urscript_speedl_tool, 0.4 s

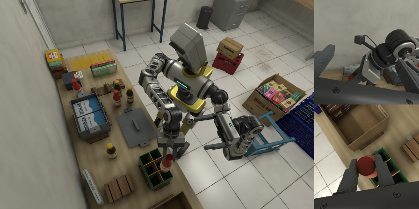R 121 743 248, 3 83 -55, -100 0 -6, 29. L 224 570 293, -98 7 -17, -17 5 98, 110. Base. Camera 1067, 7 81 59, 100 -9 0

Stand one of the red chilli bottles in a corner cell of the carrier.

speedl(in_tool([-0.066, -0.025, 0.129, 0.00, 0.00, 0.00]), a=5) # right
rq_move(255) # right
speedl(in_tool([0.000, 0.000, 0.000, 0.00, 0.00, 0.00]), a=5) # left
rq_move(0) # left
set_base([0.000, 0.000, 0.000])
